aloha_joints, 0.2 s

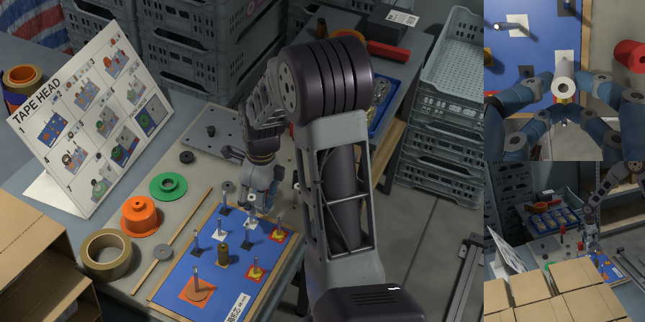R joints 46 21 124 0 35 43, 614 -317 111, 1 0 -100, 1 -100 0, 15, tips 18 -16 146, 18 15 146, -18 6 146, -18 -5 146. Torso joints 334. Base. Camera 232 489 1169, 32 -61 -72, -89 -46 0
[0.802, 0.369, 2.158, 0.005, 0.608, 0.759, 0.12, 0.018, -0.016, 0.146, 0.018, 0.015, 0.146, -0.018, 0.006, 0.146, -0.018, -0.005, 0.146, 0.334, 0.000, 0.000, 0.000]

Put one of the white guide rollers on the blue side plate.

[0.802, 0.407, 2.171, 0.006, 0.556, 0.758, 0.00, 0.018, -0.008, 0.144, 0.018, 0.004, 0.142, -0.018, -0.007, 0.141, -0.018, 0.007, 0.141, 0.334, 0.000, 0.000, 0.000]
